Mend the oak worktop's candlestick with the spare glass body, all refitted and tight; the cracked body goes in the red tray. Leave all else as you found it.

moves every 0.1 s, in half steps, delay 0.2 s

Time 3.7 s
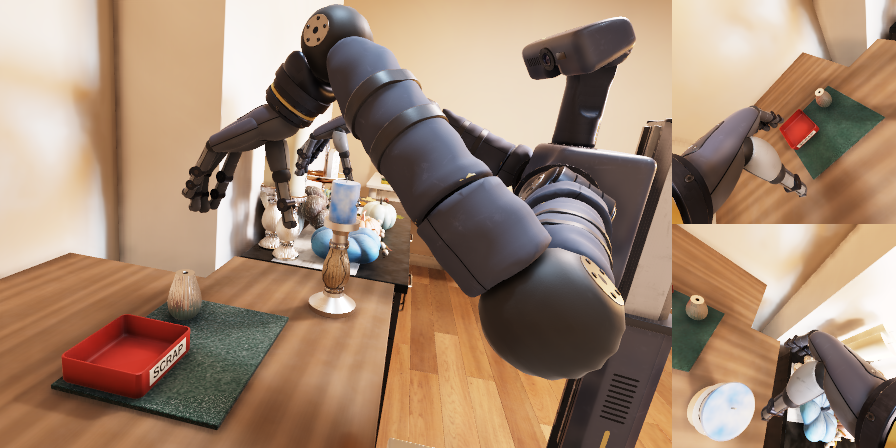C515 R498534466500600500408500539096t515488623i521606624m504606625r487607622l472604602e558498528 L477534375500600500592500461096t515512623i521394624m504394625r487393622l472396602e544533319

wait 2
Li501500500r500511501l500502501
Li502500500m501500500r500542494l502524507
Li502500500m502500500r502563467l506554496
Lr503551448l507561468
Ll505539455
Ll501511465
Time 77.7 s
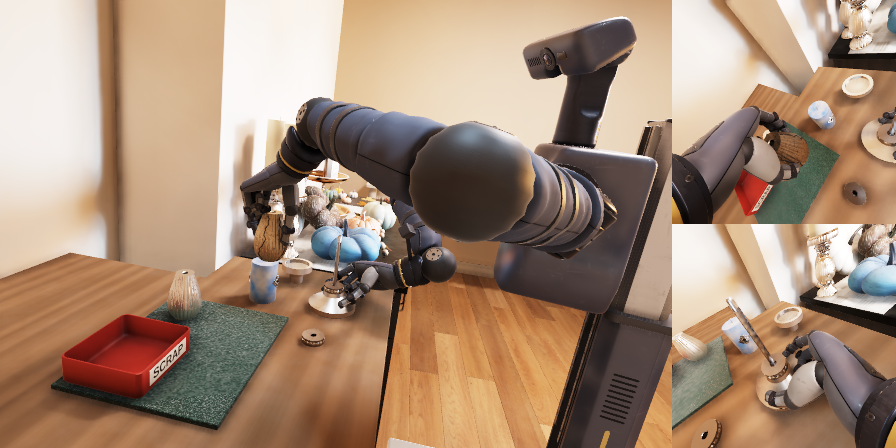C515 R511595449427556462453499588041t518509625i517585626m506544567r490541560l478540554e549540516 L475557417501600501582500442047t515485624i524424626m506423625r490457556l478458551e530514330

L422534433500464500500e500508498
L424536433500462500500e496508502
L424536433500462502500e489502509
L424534435498462502500
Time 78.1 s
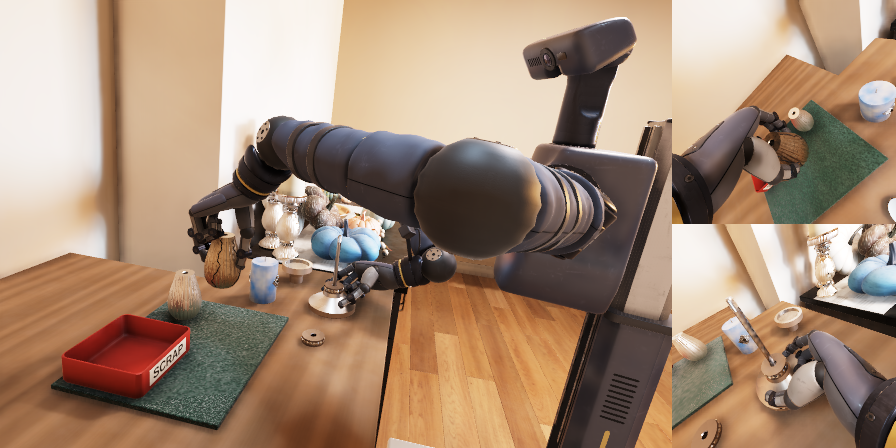C515 R511595449427556462453500588041t518508625i517585626m506544567r490541560l478540554e549540516 L458564402501600501594500467047t515485624i524424626m506423625r490457556l478458551e530516330

L426530437498464500500
L437526448500470500500
L452518461500478502500
L470510476500486502500
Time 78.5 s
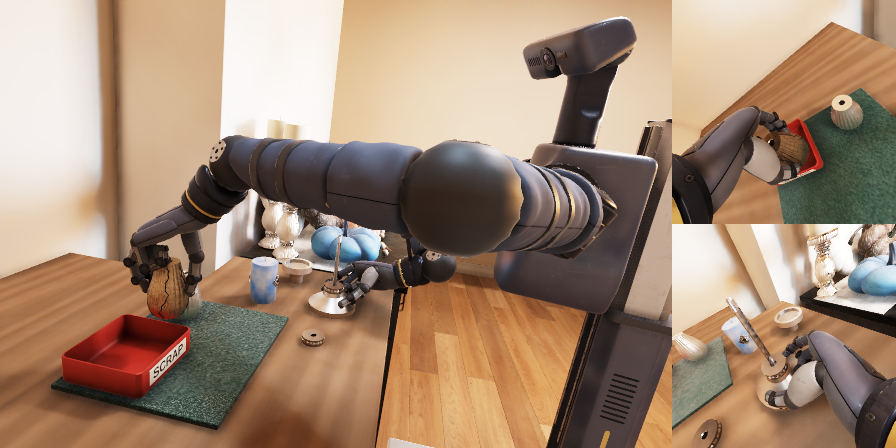C515 R511595449427556462453500588041t518508625i517585626m506544567r490541560l478540554e549540516 L444571390501600500600499491047t515485625i524424626m506423625r490457556l478458551e527516332

L479506485500490502500
L485506487500492500500
L489504491498494500500
L492502495
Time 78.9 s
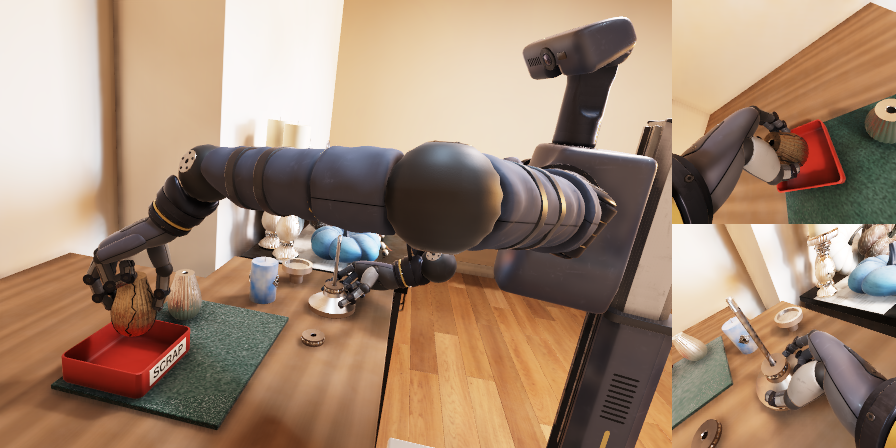C515 R511595449427556462453500588041t518508625i517585626m506544567r490541560l478540554e549540516 L437574383500600501600500504047t515485624i524424626m506423625r490457556l478458551e525517334

hold
hold
hold
hold
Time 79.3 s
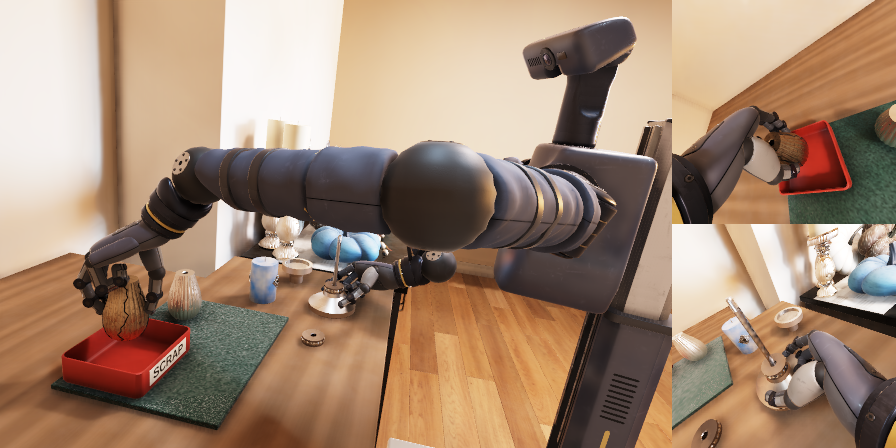C515 R511595449427556462453500588041t518508625i517585626m506544567r490541560l478540554e549540516 L435575382500600500600500507047t515485624i524424626m506423625r490457556l478458551e524517335

hold
hold
L500498502
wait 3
L500520498
L502540496
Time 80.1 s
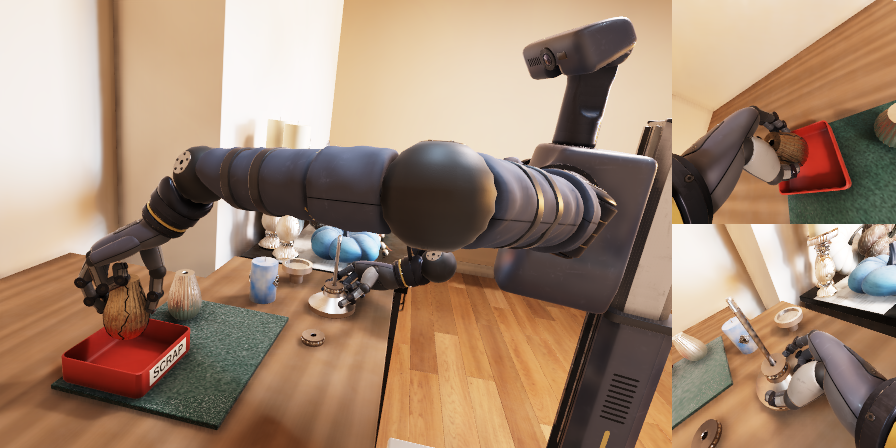C515 R511595449427556462453500588041t518508625i517585626m506544567r490541560l478540554e549540516 L435574382500600500600500507047t515485625i524424626m506423625r490457556l478458551e524517335

L502550496
L500546500e496506504
L500536500e496504504
L500524502t501487498i499506499m500506498e498504502
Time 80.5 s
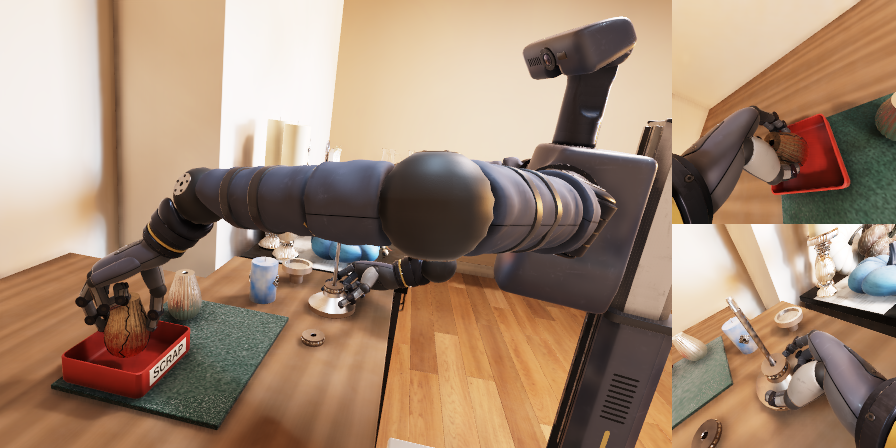C515 R511595449427556462453499588041t518508625i517585626m506544567r490541560l478540554e549540516 L436582381500600500600500506047t515485624i524424626m506423625r490457556l478458551e524519335

L500514500t500496500i500502500m500502500e498502502
Lt500501500i500499500m500499500
Lt500502500i500498500m500498500
Lt500503500i500497500m500497500
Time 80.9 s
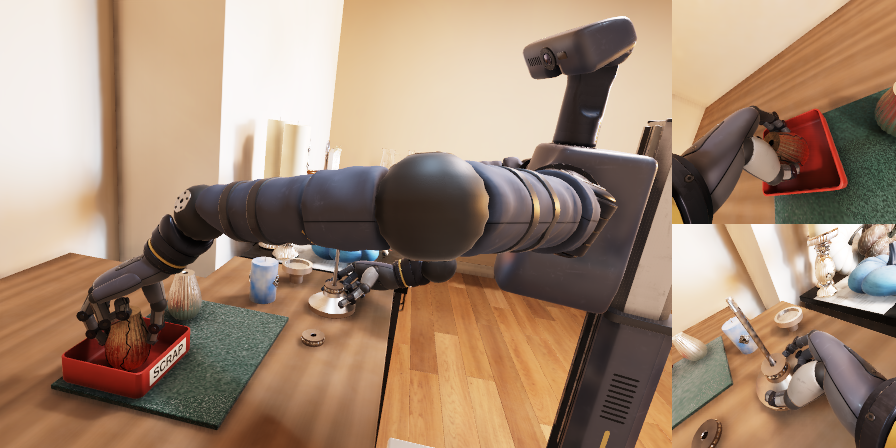C515 R511595449427556462453500588041t518508625i517585626m506544567r490541560l478540554e549540516 L436586381500600500600500506049t515486625i524423626m507422626r490457556l478458551e523519336

Lt500504500i500496500m500496500
Lt500506500i500493500m500494500r500500503l501502502
Lt500504500r500501504l500501503
Lt500501500i499497500r500502507l501502506
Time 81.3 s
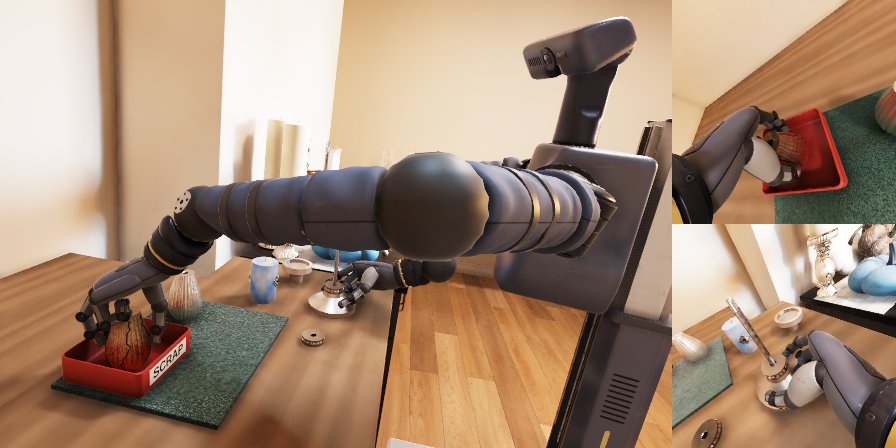C515 R511595449427556462453500588041t518508625i517585626m506544567r490541560l478540554e549540516 L436587381500600500600500506056t515490625i524419626m507418625r490457556l478458551e523519336

Lr500501504l500501504
Lr500500504
Lr500500502l500500502
Lr500500502
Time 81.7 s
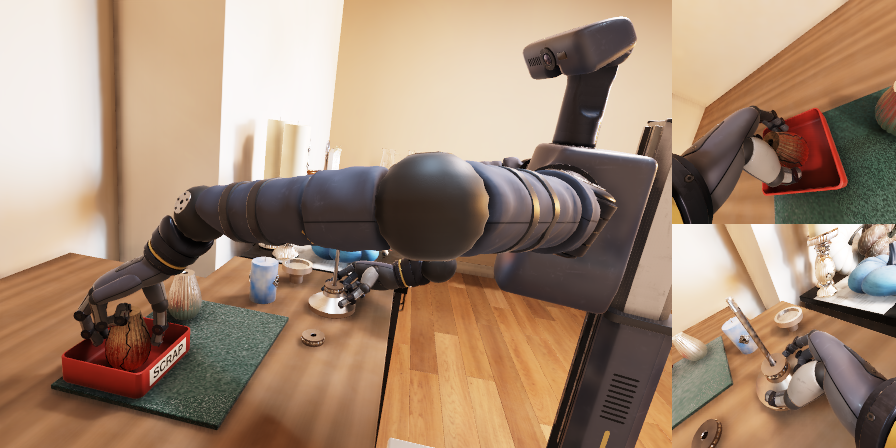C515 R511595449427556462453500588041t518508625i517585626m506544567r490541560l478540554e549540516 L436587381500600500600500506062t515492625i524415626m507415625r490459563l478460557e524519336

Lr500500502l500500502
hold
L498498500t500505500i500495500m500495500r500501501
L498480500r500501501
L498460500l501501501
L500442502
L500436504
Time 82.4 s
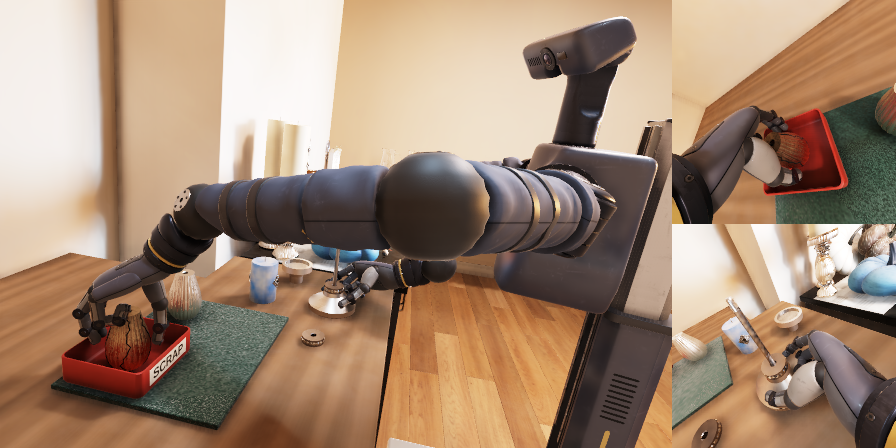C515 R511595449427556462453500588041t518508625i517585626m506544567r490541560l478540554e549540516 L436585381500600500600500506069t515495625i524411626m507411625r490460566l478460559e524519335

L499452514500502500500
L502476528500506498500
L506490557500512498500
L509496581500516500500e478484529
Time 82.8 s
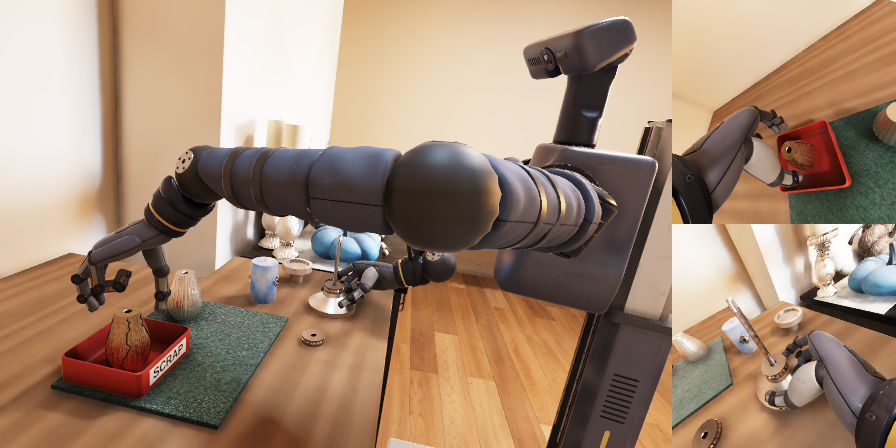C515 R511595449427556462453500588041t518508625i517585626m506544567r490541560l478540554e549540516 L436573382499600500600501506071t515496625i524410626m507410625r490460566l479461560e525517335

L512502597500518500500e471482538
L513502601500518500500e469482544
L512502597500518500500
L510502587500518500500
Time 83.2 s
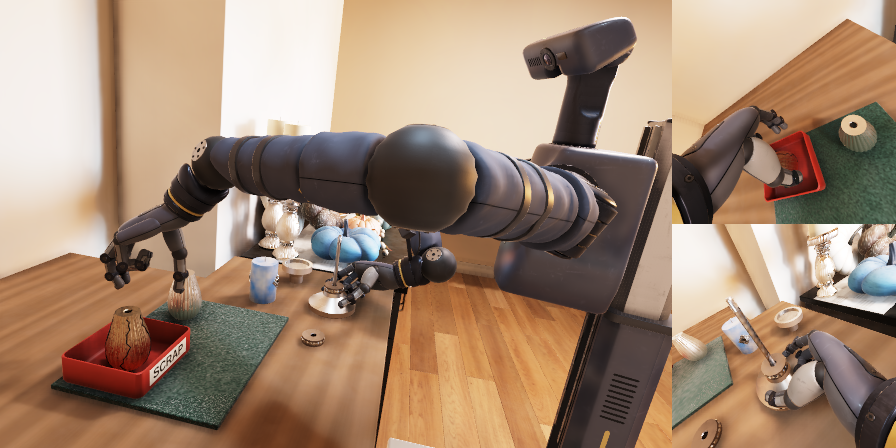C515 R511595449427556462453500588041t518508625i517585626m506544567r490541560l478540554e549540516 L438572401500600500600500493071t515496625i524410626m507410625r490460566l479461560e519513343

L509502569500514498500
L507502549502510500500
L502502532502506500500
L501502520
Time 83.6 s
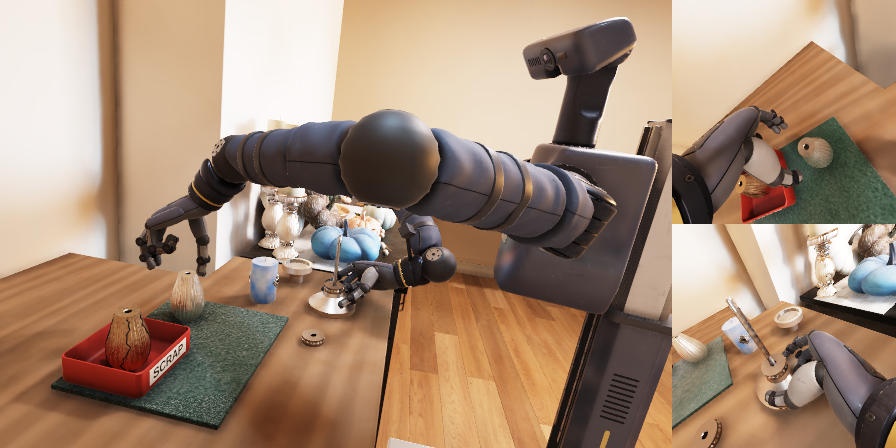C515 R511595449427556462453500588041t518508625i517585626m506544567r490541560l478540554e549540516 L441572416500600500599500483071t515496625i524410626m507410625r490460566l479461560e515512349

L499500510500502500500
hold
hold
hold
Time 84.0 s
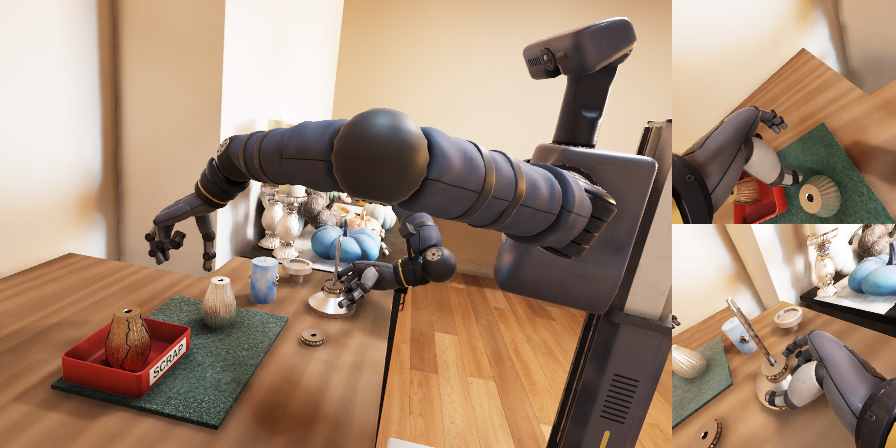C515 R511595449427556462453500588041t518508625i517585626m506544567r490541560l478540554e549540516 L441572421500600500598500480071t515496625i524410626m507410625r490460566l479461560e513512352

hold
L518498495
L543492491
L567486484e529492458
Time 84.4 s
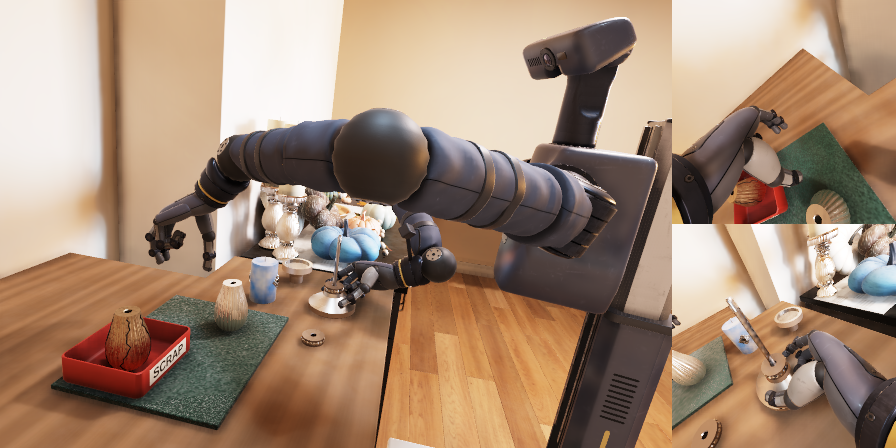C515 R511595449427556462453500588041t518508625i517585626m506544567r490541560l478540554e549540516 L442572421500600500598500479071t515496625i524410626m507410625r490460566l479461560e513512352

L579484481
L571496483
L553510487
L533516492
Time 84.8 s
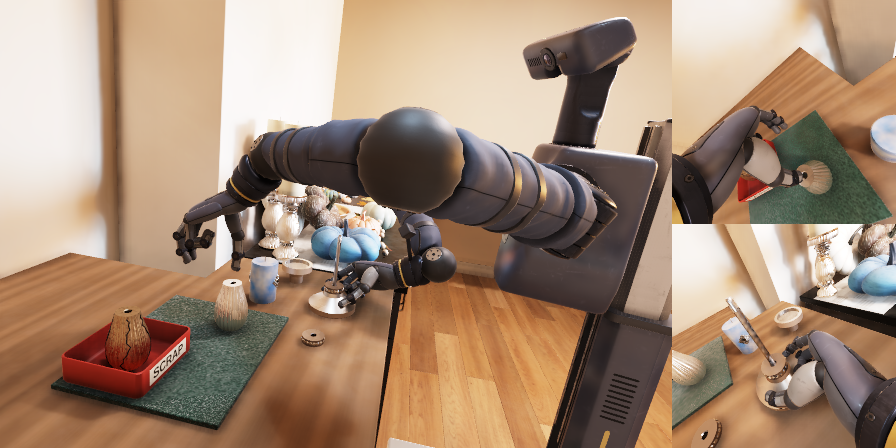C515 R511595449427556462453500588041t518508625i517585626m506544567r490541560l478540554e549540516 L456569418499600501598501480071t515496625i524410626m507410625r490460566l479461560e519511343

L518516495
hold
L502504500
hold
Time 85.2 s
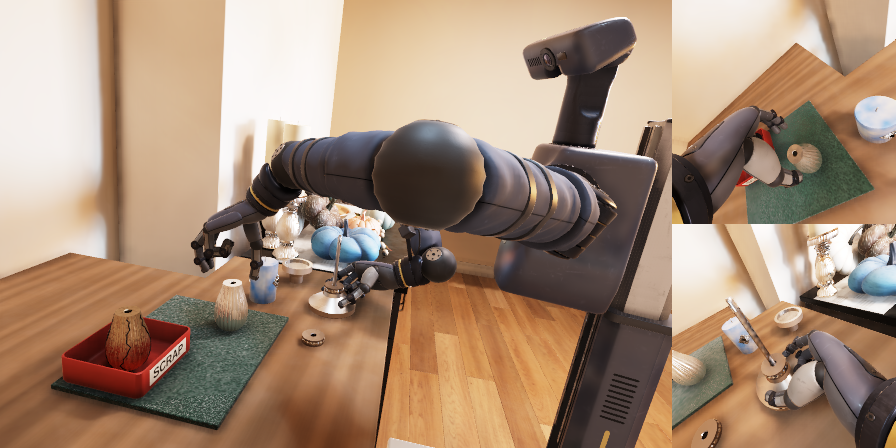C515 R511595449427556462453500588041t518508625i517585626m506544567r490541560l478540554e549540516 L463572416500600500598500480071t515496625i524410626m507410625r490460566l479461560e522513338

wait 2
L500518500t500498500m500501500
L502536500t500493500i500502500m500504500r500500498l500499498
L504548500t500498500i500500499m500501500r500499500l500499500
L502552500t500493500i500504500m500504500r500500498l500500499e494508506
